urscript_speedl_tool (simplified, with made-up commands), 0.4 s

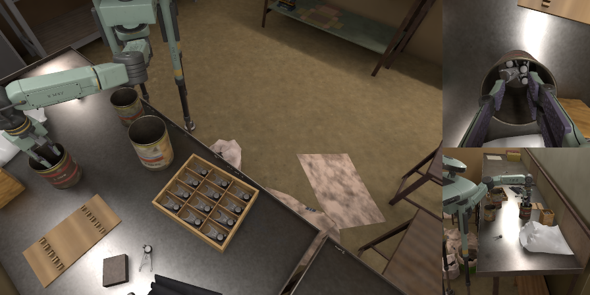R -565 700 453, 0 100 0, -50 0 -87, 35. Base. Camera 840, -1 82 57, 100 1 0

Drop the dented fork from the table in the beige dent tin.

speedl(in_tool([-0.066, -0.075, -0.081, 0.00, -0.01, 0.27]), a=5)
rq_move(181)
set_base([0.000, 0.000, 0.000])
